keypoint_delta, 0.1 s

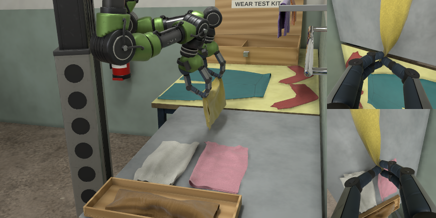R 122 434 1362, 39 91 -13, 86 -41 -30, 0, tips 0 -8 145, 12 4 146, -12 4 146. L 205 435 1603, 38 92 -13, -87 40 30, 0, tips 0 8 143, 12 -3 146, -12 -4 145. Base. Camera 1405, -2 34 94, 100 5 0

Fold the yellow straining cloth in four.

R484526504498501500498501500t500521488i500483491m500483491 L483525505t500483491i500516492m500515492 B500500500
